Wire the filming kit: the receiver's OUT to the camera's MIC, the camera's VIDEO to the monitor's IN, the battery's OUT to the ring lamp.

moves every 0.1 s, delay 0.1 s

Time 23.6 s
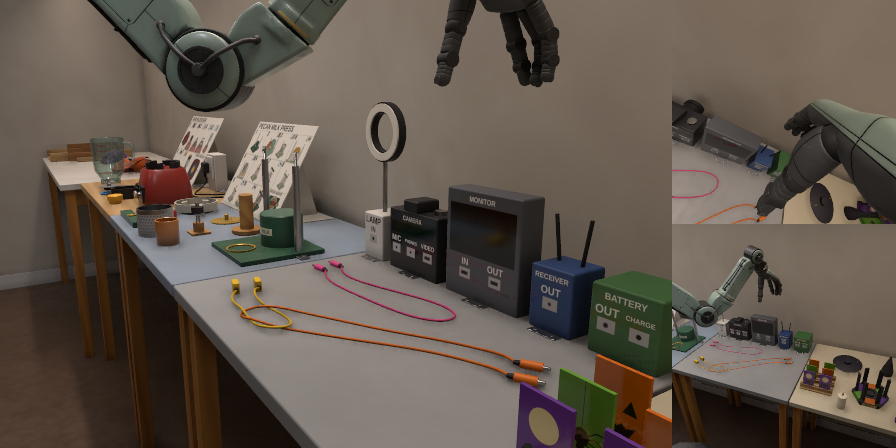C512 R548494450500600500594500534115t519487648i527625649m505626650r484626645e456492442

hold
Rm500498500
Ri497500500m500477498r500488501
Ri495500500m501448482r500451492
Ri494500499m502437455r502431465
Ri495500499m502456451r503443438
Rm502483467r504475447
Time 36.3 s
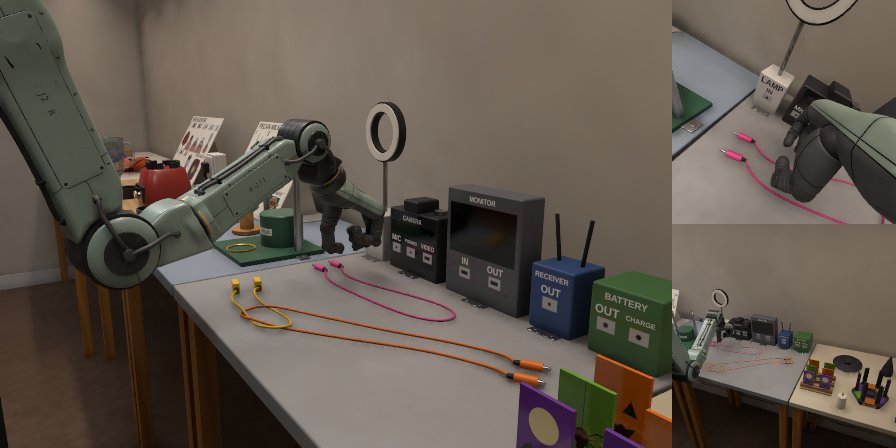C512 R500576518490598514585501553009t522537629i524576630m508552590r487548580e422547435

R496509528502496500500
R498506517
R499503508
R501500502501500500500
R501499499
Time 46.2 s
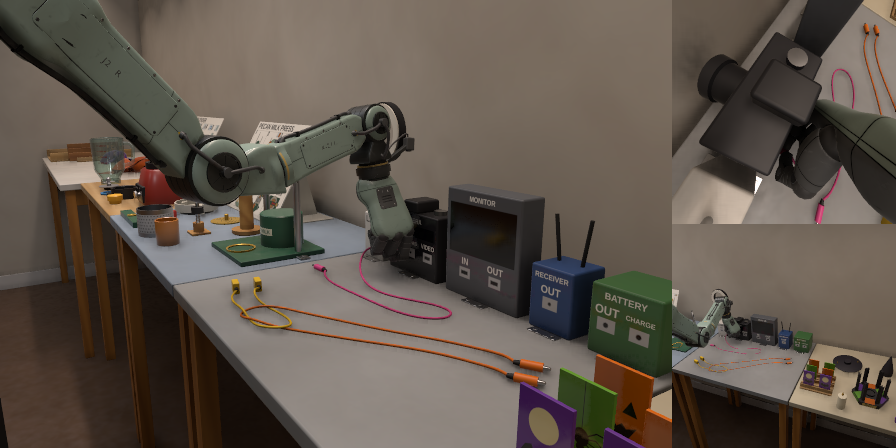C512 R520577526489584553538553425000t519545627i525567631m508554576r486552567e448526460

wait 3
R508497507
hold
hold
R506497505
R504497504
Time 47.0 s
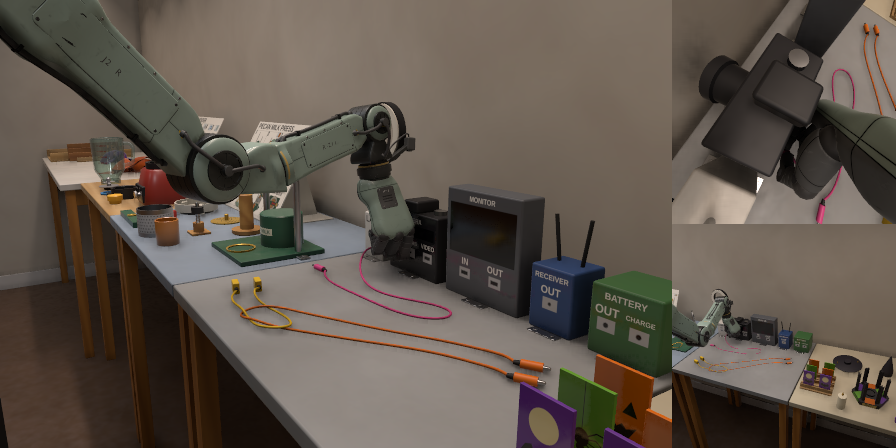C512 R520577526489584554538553425000t518545627i524567631m508554576r486552567e448526460

R502498502
R500498501t506519489i504480487
Rt502507497i502493497
Rt499500500i499500500
Rt499499500i499500500
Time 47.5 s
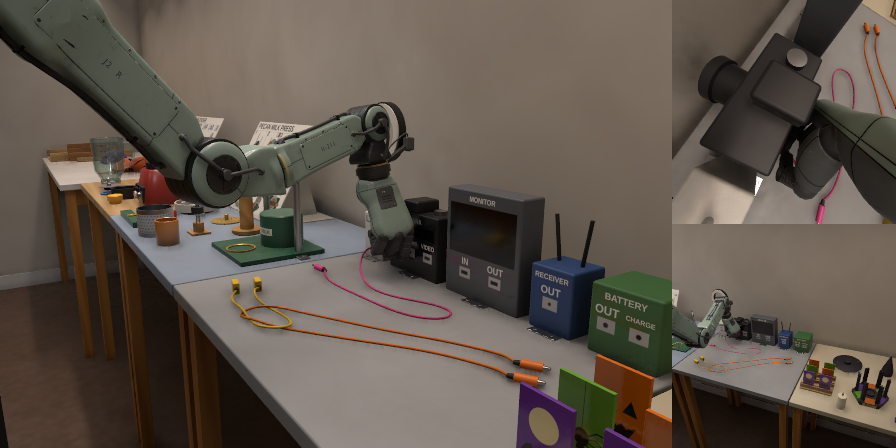C512 R520577526489584554539553425000t519545628i525568631m508554576r486552567e448527459

Ri500500499
Rt500499499i500500499
Rt500497499i500502499
Rt500495500i499503499
Rt500497500i500503499
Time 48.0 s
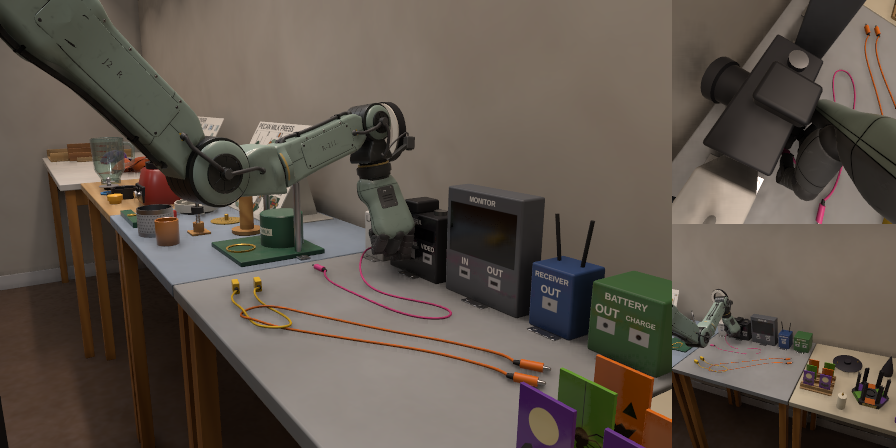C512 R520577526489584554539553425001t518542627i524571631m508554576r486552567e448527460

hold
Rt501500500i500501500m500499502r500499502
Rt503500501m500499507r500498506
Rr500499506
Rt503500501i500499500m500500507r500499507
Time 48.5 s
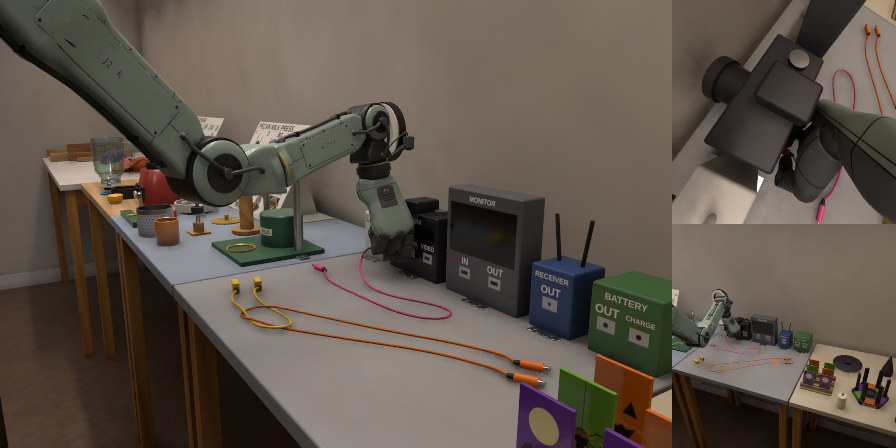C512 R520577527489584554539553425004t520540628i524574630m508552581r487550572e448527460

Rm500500507r500499506
Rt501497500i500502500r500498505
R498497497t500497500
R496494494m500500502
R491491489499501500500m500500501
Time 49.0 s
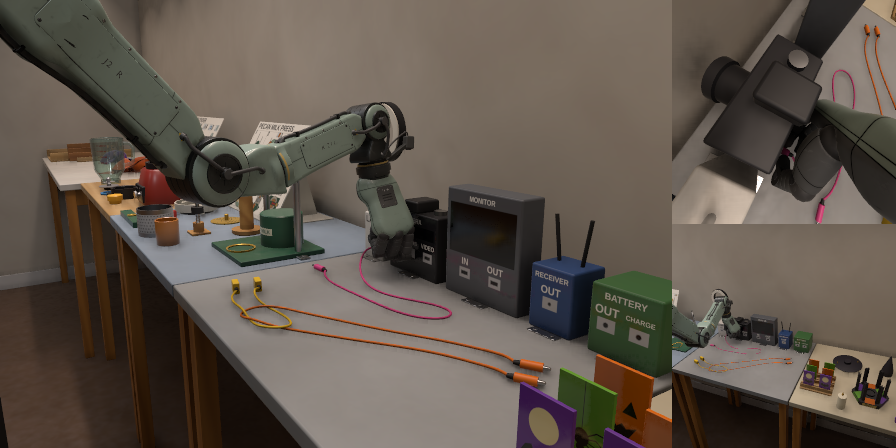C512 R520576526489584554539553425008t522537628i524575630m508552589r487548579e447528459

R486489486
R481489486
R479492488499497500500
R482497493496483497500
R487501499492468494500
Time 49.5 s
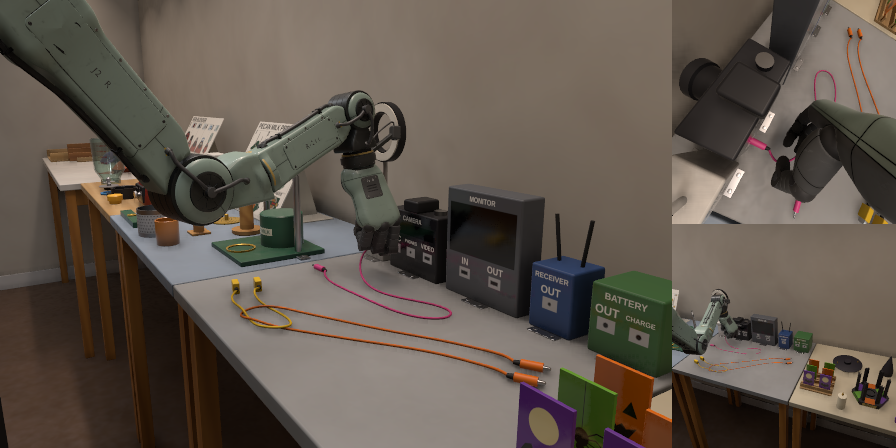C512 R510571519486586550548550428008t522537628i524576630m508552589r487548579e440534454

R487503501491462492500
R486503502493464491500
R484504502495465490500
R484503503496465489500
R485504503498465489500
